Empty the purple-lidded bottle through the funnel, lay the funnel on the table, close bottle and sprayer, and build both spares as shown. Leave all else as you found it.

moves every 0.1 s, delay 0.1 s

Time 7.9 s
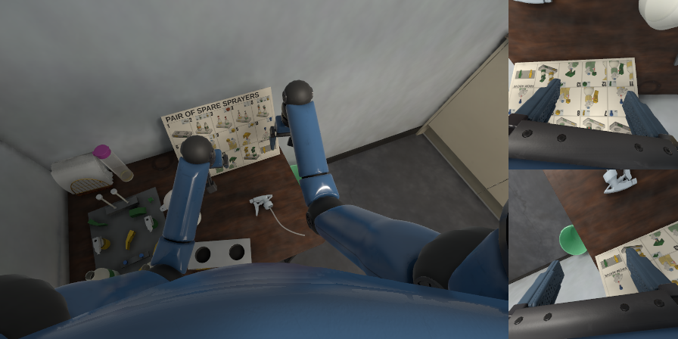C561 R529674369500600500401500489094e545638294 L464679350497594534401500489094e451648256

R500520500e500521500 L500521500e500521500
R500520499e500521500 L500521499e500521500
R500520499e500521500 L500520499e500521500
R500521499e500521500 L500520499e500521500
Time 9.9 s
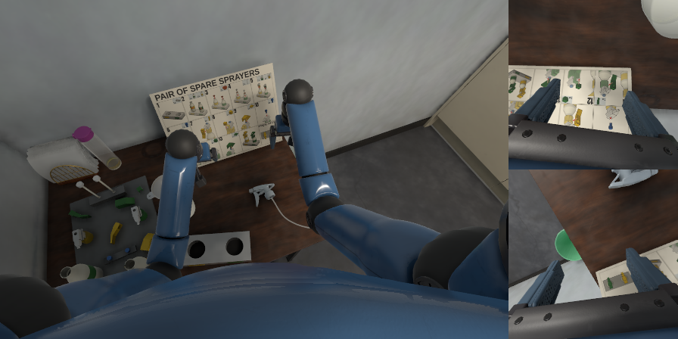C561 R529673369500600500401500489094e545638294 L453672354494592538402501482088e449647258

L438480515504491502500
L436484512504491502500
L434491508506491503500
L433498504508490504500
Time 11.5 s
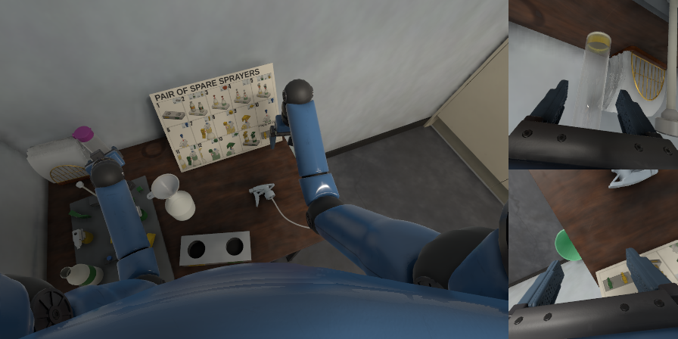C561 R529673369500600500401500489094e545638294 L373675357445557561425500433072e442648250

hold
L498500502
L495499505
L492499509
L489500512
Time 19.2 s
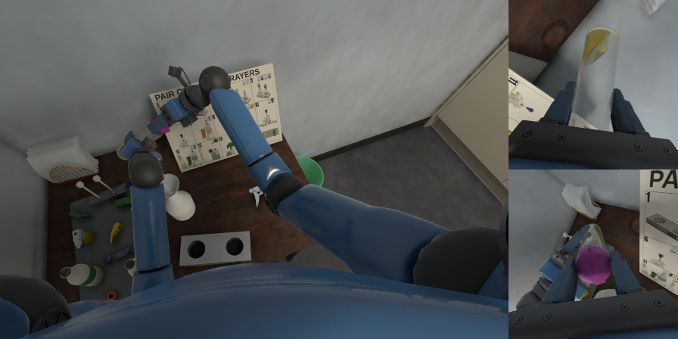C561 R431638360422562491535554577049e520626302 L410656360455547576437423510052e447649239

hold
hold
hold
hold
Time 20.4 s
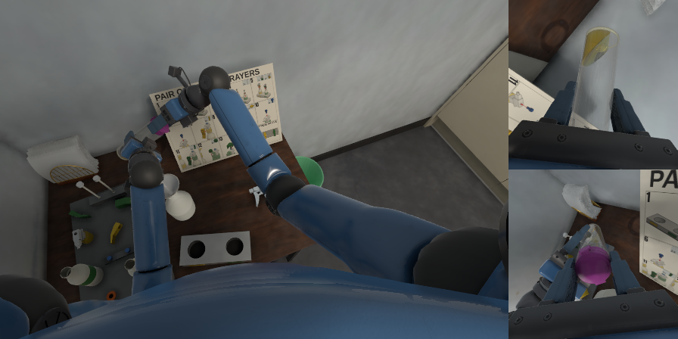C561 R431638360422562492534553577049e520626302 L410656360455547576437423510052e447649239

R501499500521483502500 L500501500497502500500
R502499499530476503500 L501501500495504499500
R501499499538470504500 L500501499494505499500
R501499500542466504500 L500501499494504500500
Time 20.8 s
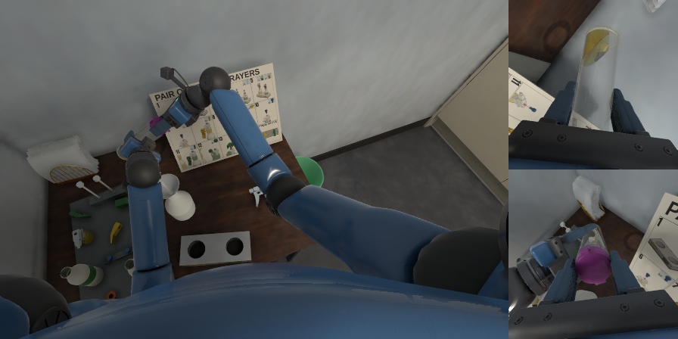C561 R431638360422562492508523597049e520626302 L410656360458550576438423516052e447649240

R501498500543465504500 L500500500494504500500
R501498500544465505500 L500500500493505500500
R501499500544465505500 L500500500493505500500
R501499500544465504500 L500500500494505500500
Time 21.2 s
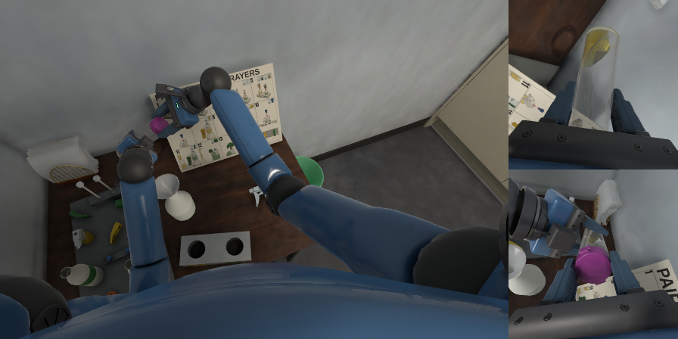C561 R431638360421561491459458581049e521626302 L410656360463558573438426527052e447649243

R501499500544465504500 L500501500494505499500
R501499499545465504500 L500501499494505500500
R501498500544465504500 L500500499494504500500
R501498500544465504500 L501500499494504500500
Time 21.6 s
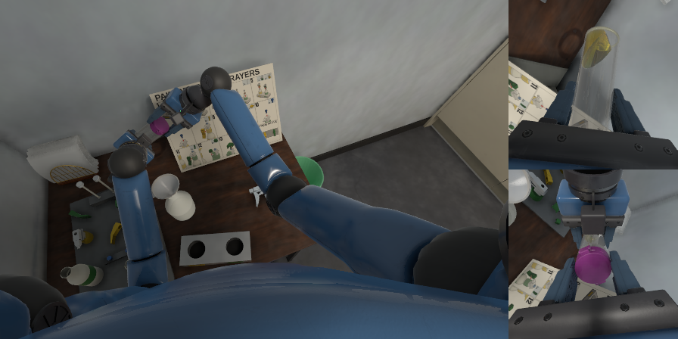C561 R432638360421561491438422509049e521626302 L410656360469564570440430538052e446649246

R501499500545465504500 L501500500494505500500
R501499500545465504500 L500500500495505500500
R501499500544465504500 L500500499495505500500
R501499500544465504500 L500500499494505500500
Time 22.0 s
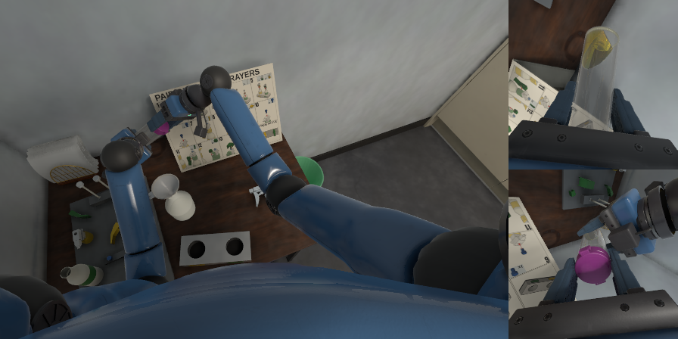C561 R432638360422562491461439431049e520626302 L411656360475570566442434548052e444648250

R501499500544465504500 L500500499494505500500
R501499500544465504500 L500501499494505500500
R501499500545465504500 L500500499494505500500
R501499500545465504500 L500500499494505500500
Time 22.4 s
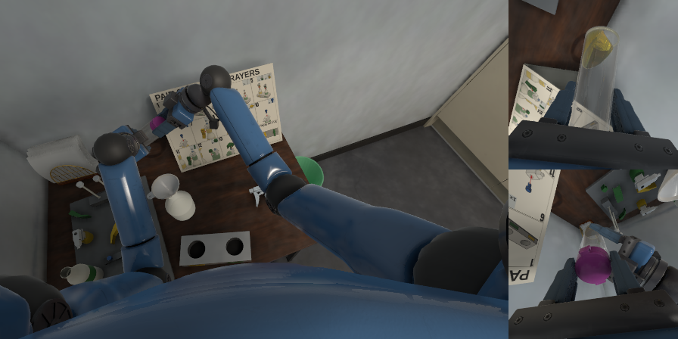C561 R432638360422562491511498401049e520626302 L411657360480577561445440558052e443648255

R501499500544465504500 L500500499494504500500
R502499500544465504500 L500500499494504500500
R502499500544465505500 L501500499494505500500
R501499500544465505500 L500500500494505500500
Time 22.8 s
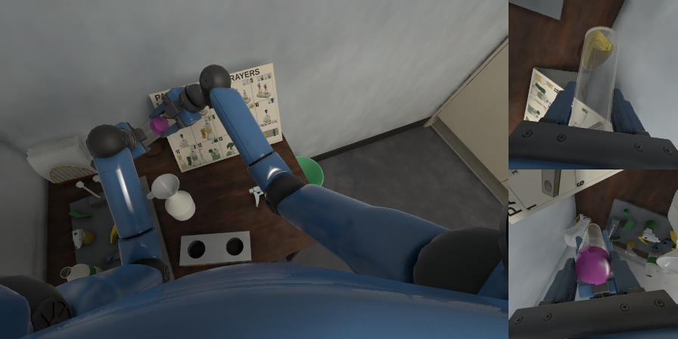C561 R432638360422562491554558439049e520626302 L411657359485582555449446567052e441647259

R501499500544466504500 L500500500494505499500
R501499500543467504500 L500500499494505499500
R502499500537470504500 L500500499494504500500
R503497500530476503500 L500500499495504500500
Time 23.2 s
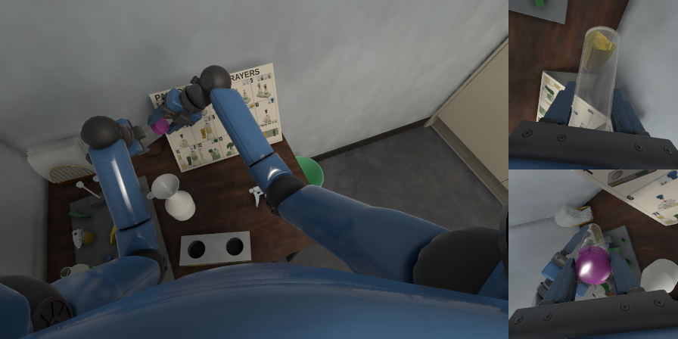C561 R432638360422562492560578517049e520626302 L411657359490587548454453575052e439646264

R503497500520484502500 L500500500497503499500
R503498500511491501500 L500499500498501499500
R502498500505496501500
hold
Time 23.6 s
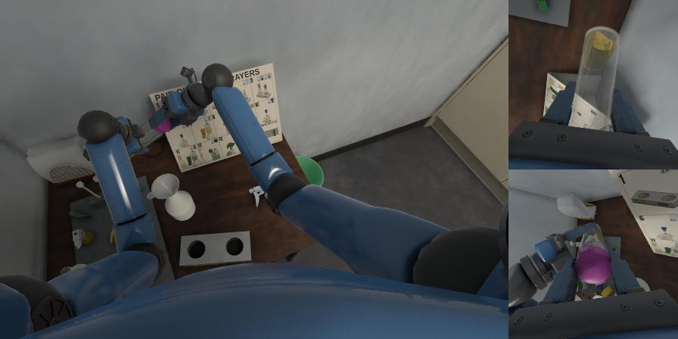C561 R433637360422562492551571549049e521626302 L411657359492589544456457579052e438645267

R501499499
hold
hold
R500500500
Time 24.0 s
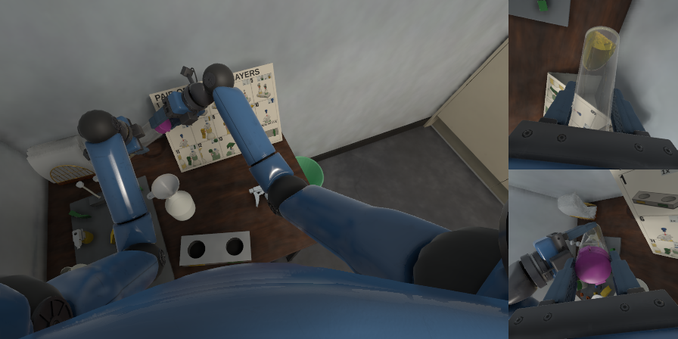C561 R434636360422562492551571549049e521627302 L411657359492589544456457579052e438644267

hold
R502498500
R506496500500500499500
R512496499500501497500
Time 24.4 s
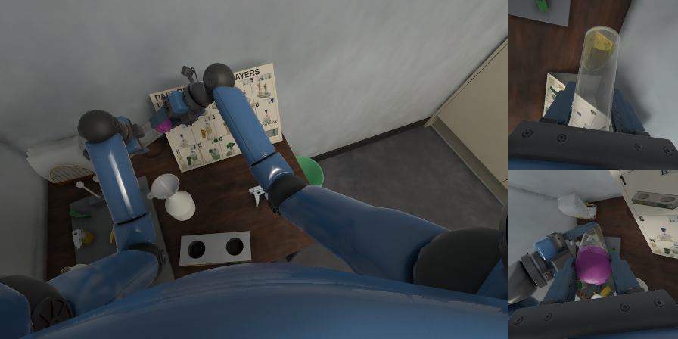C561 R434636360422562492551571549049e521627302 L411657359492589544456457579052e438644267

R518499498500502494500 L500500498
R526511495498504488500 L500499495502497501500
R532524491497506482500 L500498490505493501500
R535540484497507478500 L499497482509488501500
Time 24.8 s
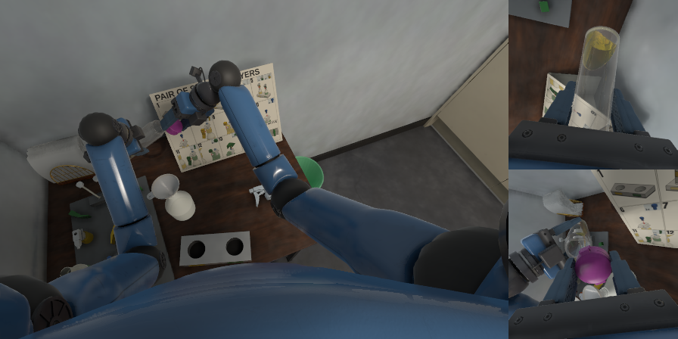C562 R446641358434575495565561544049e524629299 L411657357489588547453454575052e439646263

R535551479497508476500 L497495474511483501500
R531558476497509476500 L494490467513479503500
R527561476498509477500 L491487462514477504500
R520563476498509477500 L489487459515477505500
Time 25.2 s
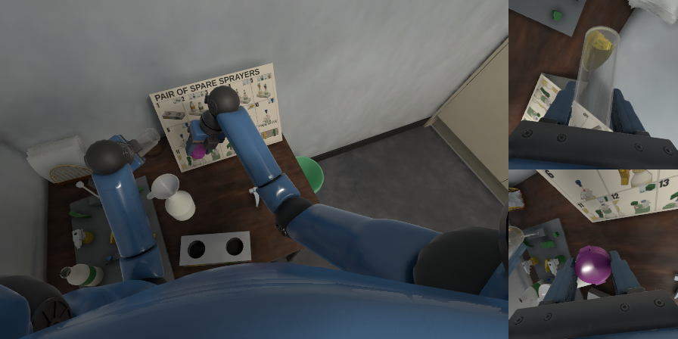C561 R458662350459591498585540534049e526635292 L409654346473578556438441552052e444649250

R514563477499510478500 L489488458514477507500
R509559482500511480500 L491491456513478508500
R505553486500510482500 L494495456513479509500
R502542492500507487500 L499500458512480509500
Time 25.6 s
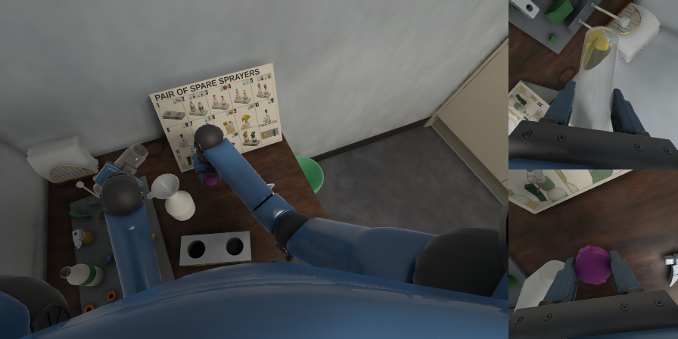C561 R464689342489599500598510519049e525638284 L405650326446562557433427516052e450648226

R501532496500504492500 L504504461511482510500
R500522498500502496500 L507506467509483510500
R499514499 L510508473508484510500
R500508500 L511508479507485510500
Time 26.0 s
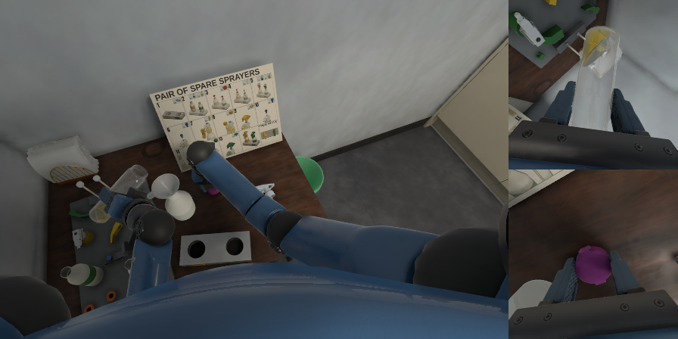C561 R464702340501600501599499513049e521636284 L407651311424544548445418487052e445642206

R500505501 L511507484506487509500
R501502500 L509505490504490506500
L506503495502493503500
L503501497501496501500
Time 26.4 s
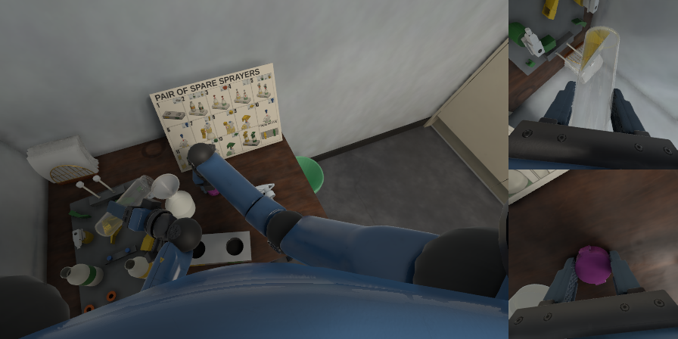C561 R464704340501600501599499513049e521636284 L412654304412531537458414472052e435642207

hold
L500500500
hold
R500500500500500500521
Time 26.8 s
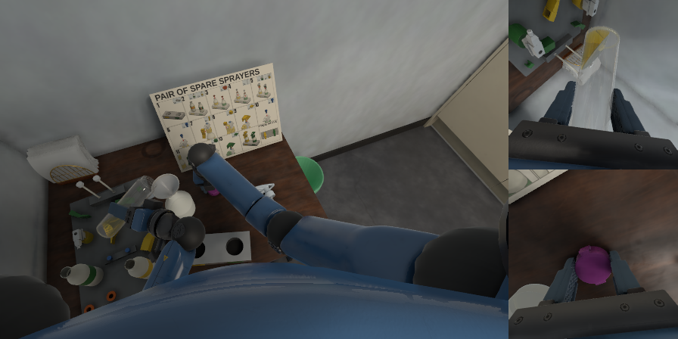C561 R464703340501600501599499513049e521636284 L412654304411530535459414471052e435643209

hold
hold
hold
hold
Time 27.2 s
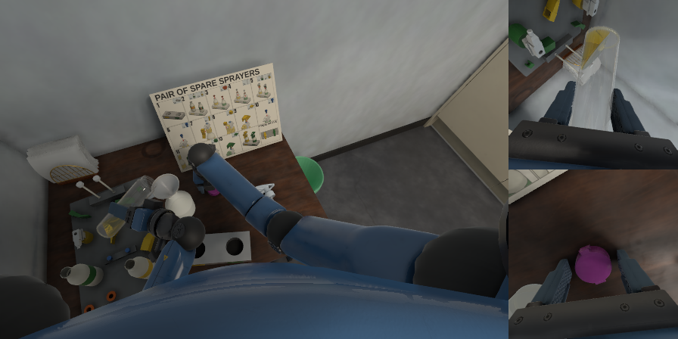C561 R464704340501600501599499513070e521636284 L412654304411530535459414471052e435643209

hold
R500499500 L500500500500500501500
R500497500 L500499499498500502500
R500493500 L499497499497500504500
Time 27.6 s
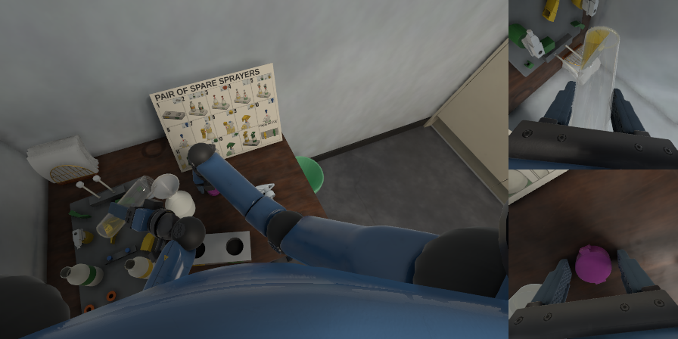C561 R464703340501600501599499513070e521636284 L412654304411529535460413471052e435643209

R500487500 L498494499495500508500
R500482500 L497492498492500511500
R500478500 L497490498490500514500
R500476500 L498488499488500516500
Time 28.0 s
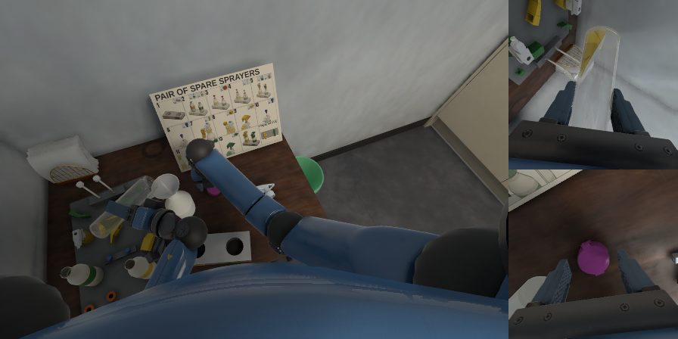C561 R464697340501600501599499513070e521637284 L411652303408521533472406480052e435643210

R500477500 L499488499488500516500
R500480500 L500488500490500514500
R500485500 L501489501491500512500
R500491500 L502490501492500511500
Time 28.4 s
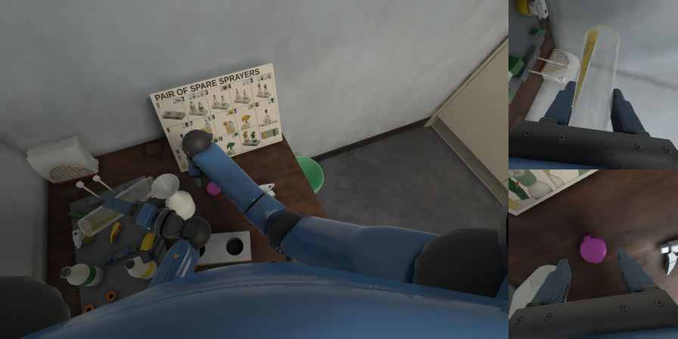C561 R464687340500600501599499513070e521636284 L411646303405504530496400499052e435644212

R500496499 L502492501494500510500
L502493501495500508500
L502493501495500507500
L503492501495500507500
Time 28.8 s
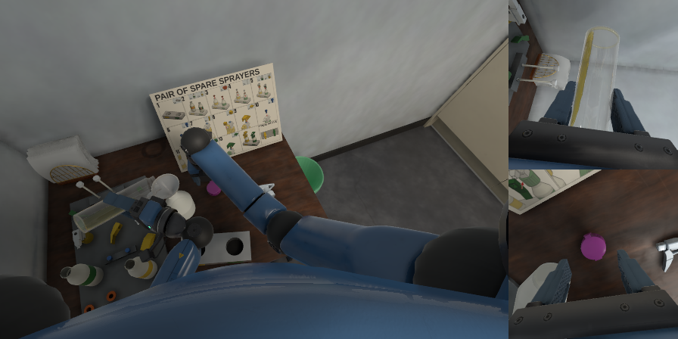C561 R464686340501600501599499513070e521636284 L412643304405495530507400507052e435644213

L503493502495500507500
L503493502494500507500
L503493502494500508500
L504493503495500507500
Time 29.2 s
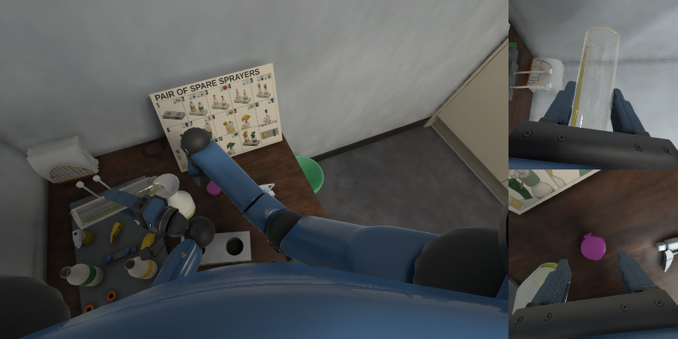C561 R464686340501600501599499513070e521636284 L413640305406488531518403516052e435644213

L504493503495500507500
L504493503495500507500
L504492503495500507500
L504492503495500507500
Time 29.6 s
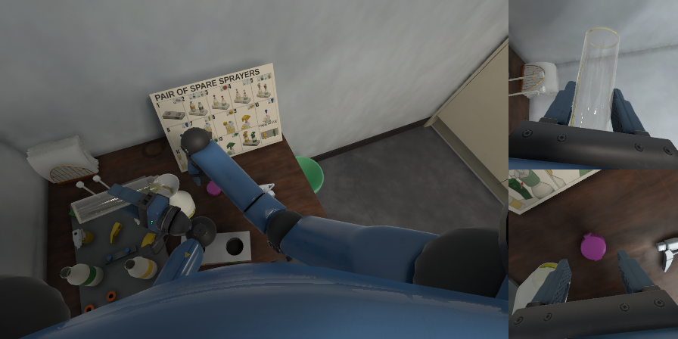C561 R464686340501600501599499513070e521636284 L415637306408480533528407523052e435644214

L505492503495500508500
L505492503494500509500
L506491505493500509500
L507491506493500510500
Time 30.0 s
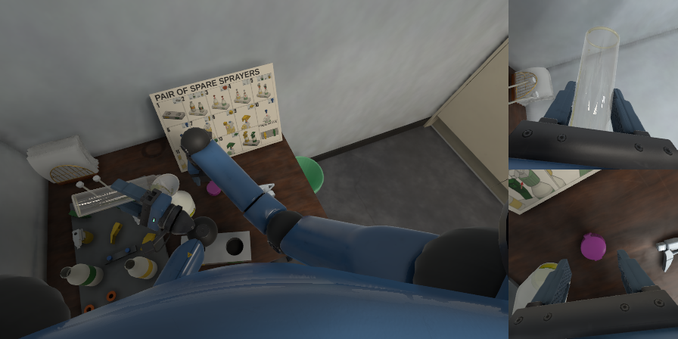C561 R464686340501600501599499513070e521636284 L417634308410472535539414531052e435645215

L509490506492500511500
L510490506491500512500
L511490507491500512500
L511491508491501512500
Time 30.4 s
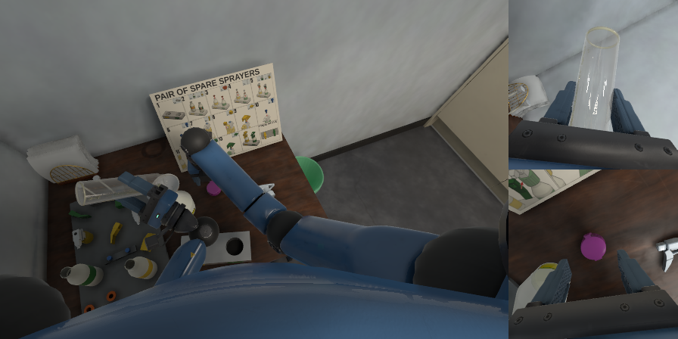C561 R464686340501600501599499513070e521636284 L421629311417461539554428543052e436645216

L511492508491501513500
L511492508492500513500
L510493508493500511500
L509495507493500509500
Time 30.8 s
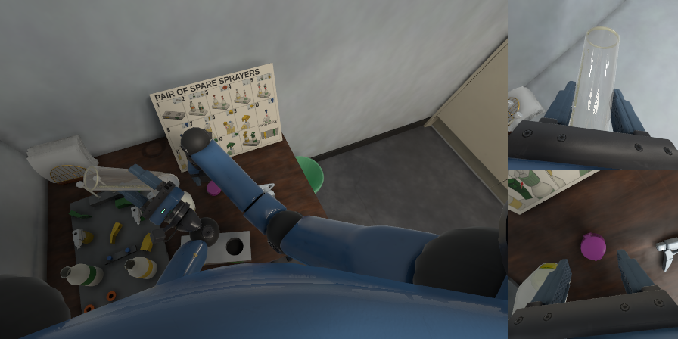C561 R464686340501600501599499513070e521636284 L425626314424453545565443550052e436645216

L507497505495500507500
L504497502497500504500
L502498501
hold
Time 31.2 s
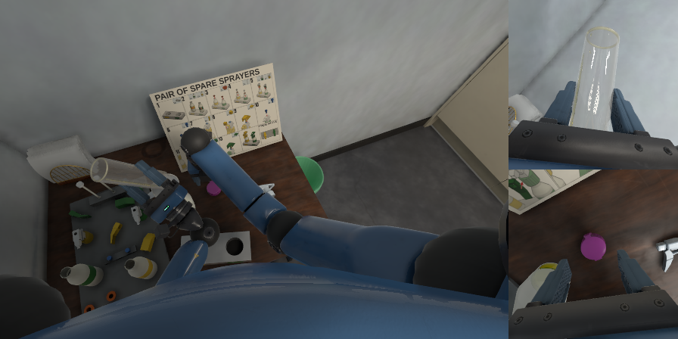C561 R464686340501600501599499513070e521636284 L428625316428449548569453554052e436645216

hold
hold
hold
hold
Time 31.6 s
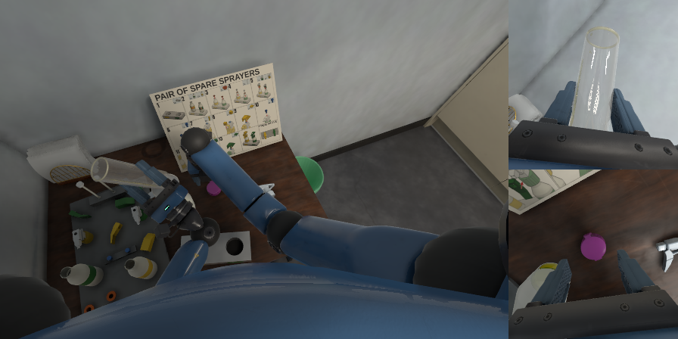C561 R464686340501600501599499513070e521636284 L428625316428450548569453554052e436645216

hold
hold
hold
hold
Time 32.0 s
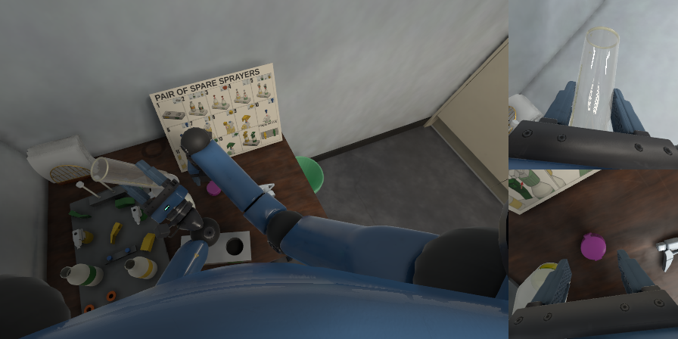C561 R464686340501600501599499513070e521636284 L428625316428450548569453554052e436645216

hold
hold
hold
hold
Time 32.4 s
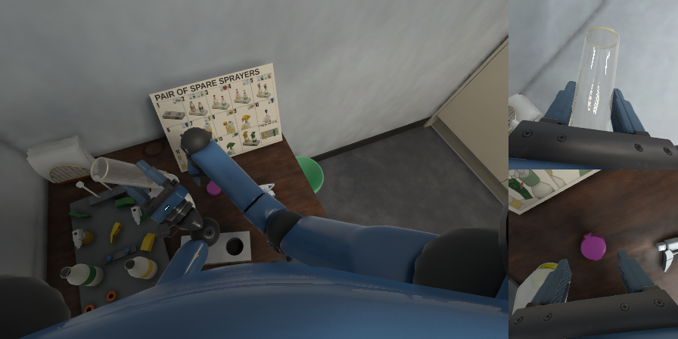C561 R464686340501600501599499513070e521636284 L428625316428450548569453554052e436645216

hold
hold
hold
hold
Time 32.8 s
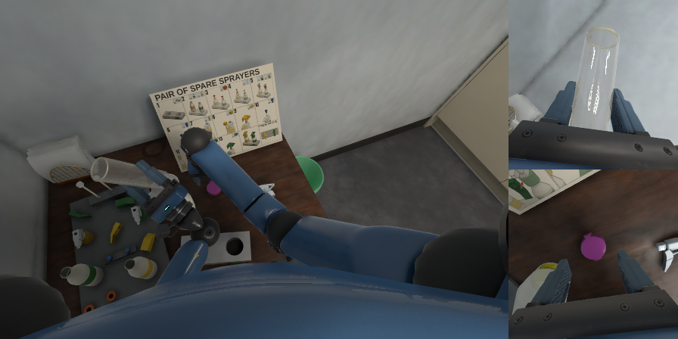C561 R464686340501600501599499513070e521636284 L428625316428450548569453554052e436645216

hold
hold
hold
hold
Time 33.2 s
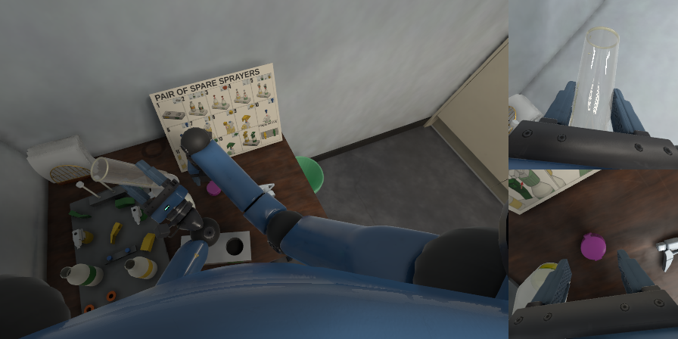C561 R464686340501600501599499513070e521636284 L428625316428450548569453554052e436645216

hold
hold
hold
hold
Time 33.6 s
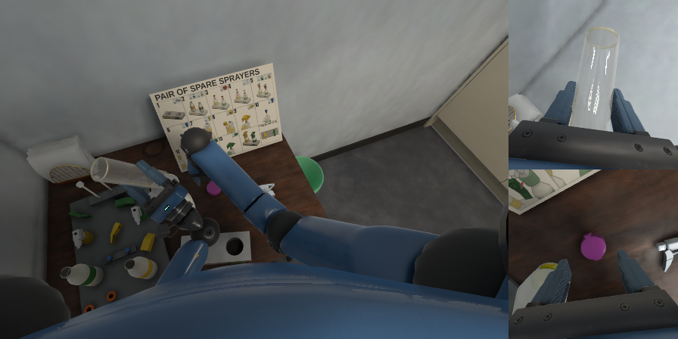C561 R464686340501600501599499513070e521636284 L428625316428450548569453554052e436645216

hold
hold
hold
hold
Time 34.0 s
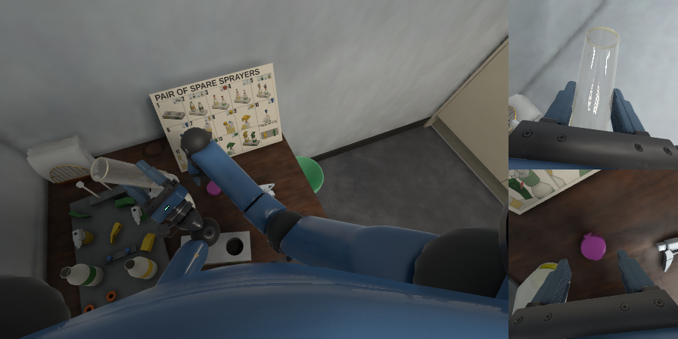C561 R464686340501600501599499513070e521636284 L428625316428450548569453554052e436645216

hold
hold
hold
hold
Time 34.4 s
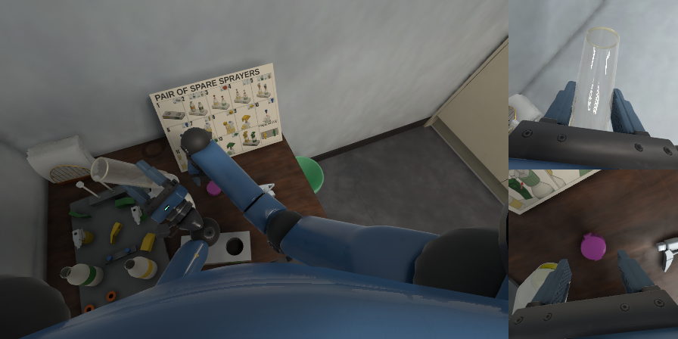C561 R464686340501600501599499513070e521636284 L428625316428450548569453554052e436645216

hold
hold
hold
hold
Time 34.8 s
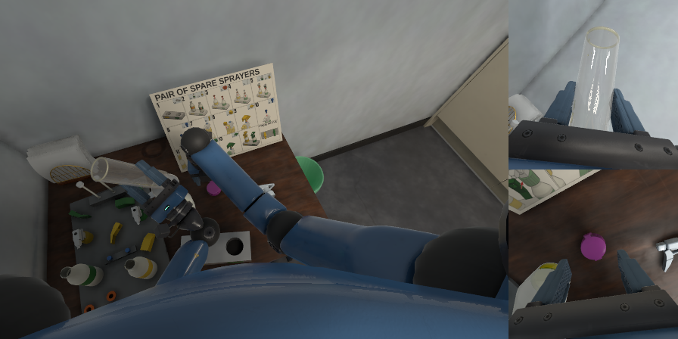C561 R464686340501600501599499513070e521636284 L428625316428450548569453554052e436645216

hold
hold
hold
hold
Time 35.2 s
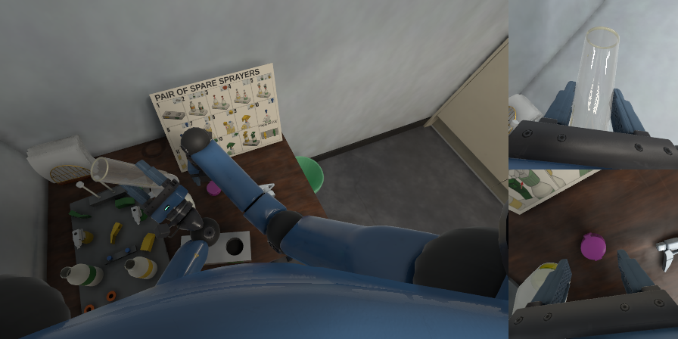C561 R464686340501600501599499513070e521636284 L428625316428450548569453554052e436645216

hold
hold
hold
hold
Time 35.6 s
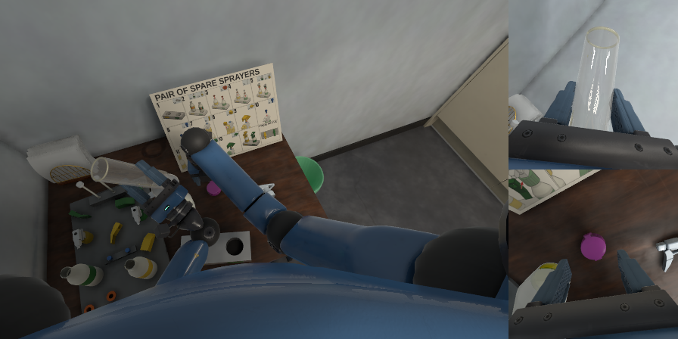C561 R464686340501600501599499513070e521636284 L428625316428450548569453554052e436645216

hold
hold
hold
hold
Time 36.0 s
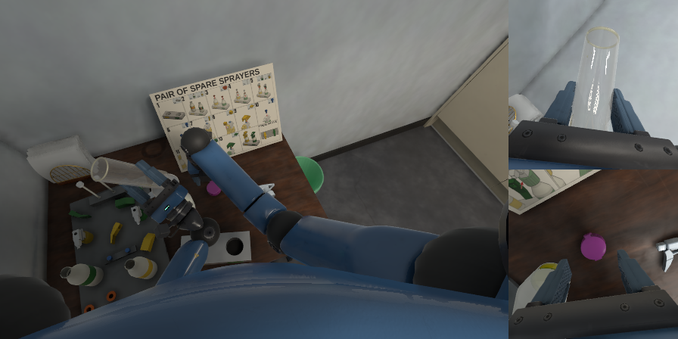C561 R464686340501600501599499513070e521636284 L428625316428450548569453554052e436645216

hold
hold
hold
hold
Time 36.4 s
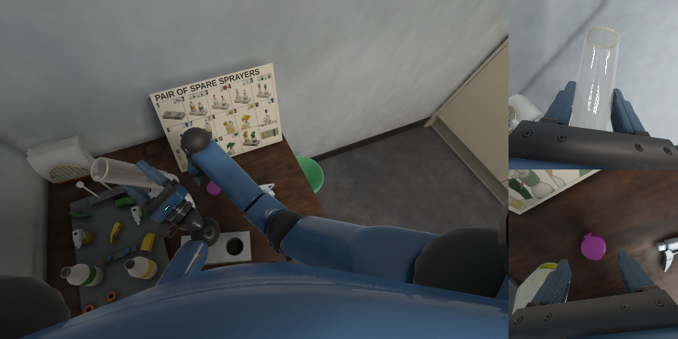C561 R464686340501600501599499513070e521636284 L428625316428450548569453554052e436645216

hold
hold
hold
hold
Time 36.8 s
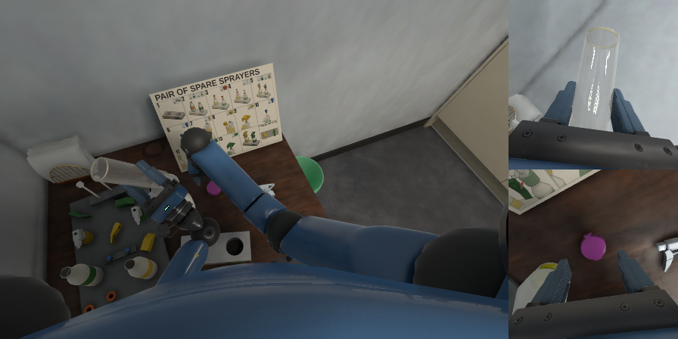C561 R464686340501600501599499513070e521636284 L428625316428450548569453554052e436645216

hold
hold
hold
hold
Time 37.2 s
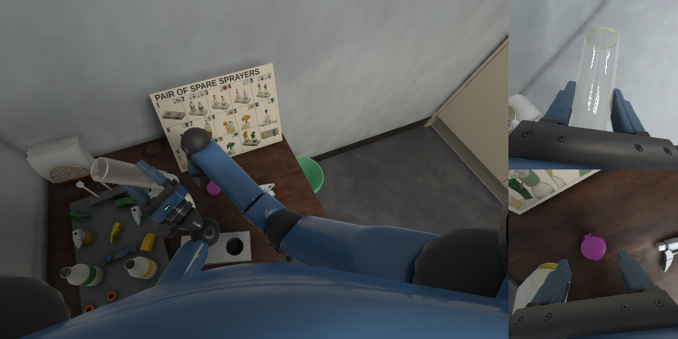C561 R464686340501600501599499513070e521636284 L428625316428450548569453554052e436645216

hold
hold
hold
hold
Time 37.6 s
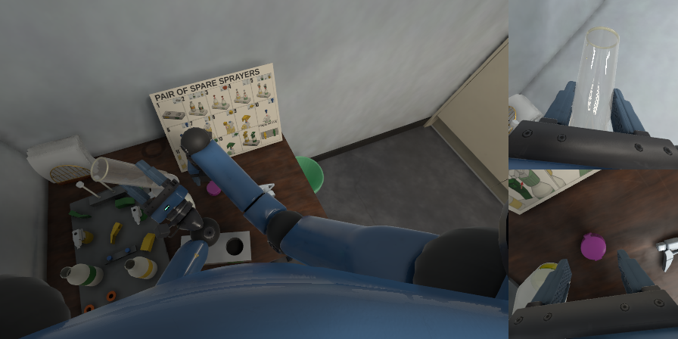C561 R464686340501600501599499513070e521636284 L428625316428450548569453554052e436645216

hold
hold
hold
hold
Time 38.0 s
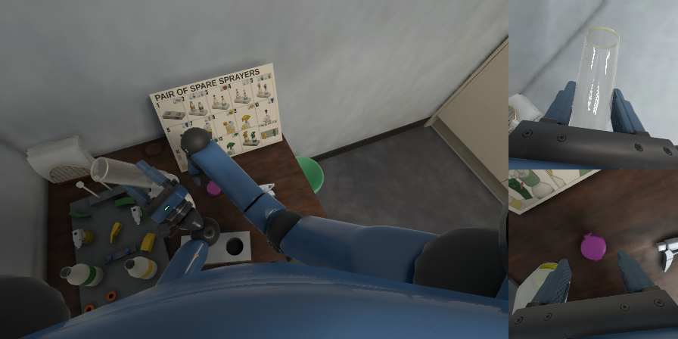C561 R464686340501600501599499513070e521636284 L428625316428450548569453554052e436645216

hold
hold
hold
hold
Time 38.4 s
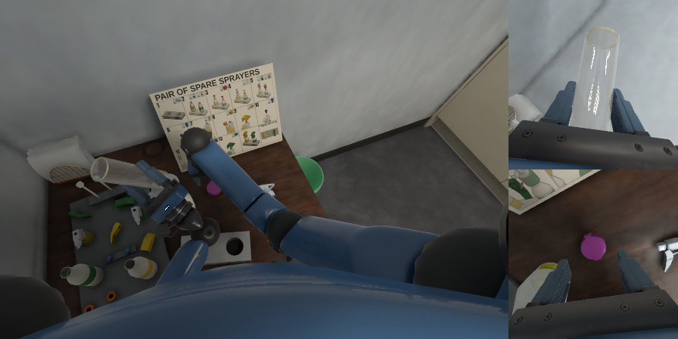C561 R464686340501600501599499513070e521636284 L428625316428450548569453554052e436645216

hold
hold
hold
hold
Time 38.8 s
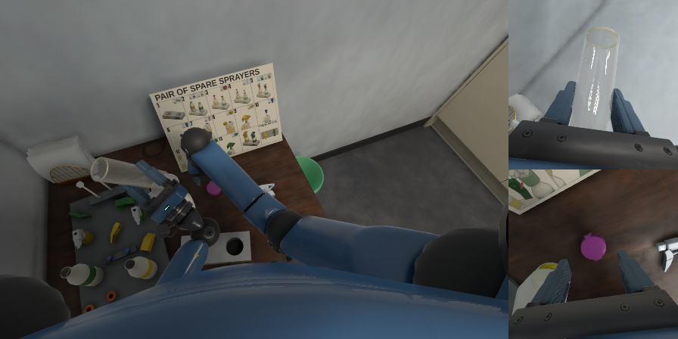C561 R464686340501600501599499513070e521636284 L428625316428450548569453554052e436645216

hold
hold
hold
hold
